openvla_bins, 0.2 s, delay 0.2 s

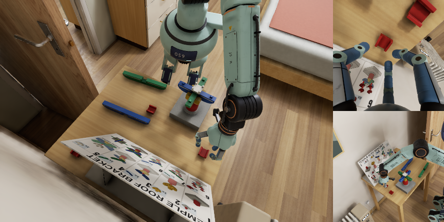R 166 145 669, -13 62 78, 90 40 -18, 41, tips 0 -50 146, 15 9 147, -15 8 147. Camera 709, 5 -50 -87

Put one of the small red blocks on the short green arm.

128 135 138 128 129 130 74 128 128 128 128 128 128 128 128 128
